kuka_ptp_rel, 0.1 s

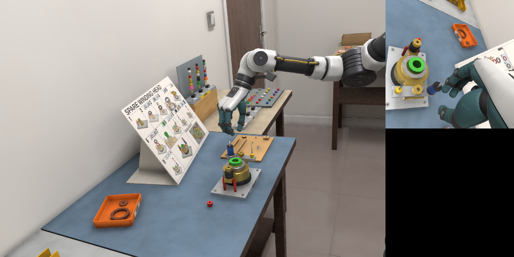R joints 13 47 93 67 -73 -31, 479 -423 144, 1 1 -100, 83 55 1, 20, tips 15 30 124, 24 65 125, 6 65 125, -10 40 66, -21 39 59. Torso joints 440. Base. Camera 550 590 567, 6 -93 -37, -99 -1 -13

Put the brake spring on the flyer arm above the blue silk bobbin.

PTP_REL {A1 -2.40, A2 2.08, A3 -1.85, A4 3.20, A5 2.78, A6 -2.88}
GRIP(17.2)
SET_thumb({thumb_x 0.1, thumb_y 1.6, thumb_z -0.8})
SET_index({index_x -0.5, index_y -1.1, index_z -0.1})
SET_middle({middle_x 0.0, middle_y -1.1, middle_z -0.1})
